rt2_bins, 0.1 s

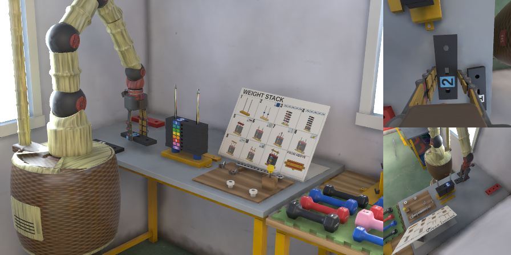R 450 64 779, 1 0 -100, -99 15 -1, 55. Base. Camera -1257 -1561 1562, 75 58 -30, 62 -79 1

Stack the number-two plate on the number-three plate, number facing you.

0 127 126 149 128 128 128 167 128 128 128
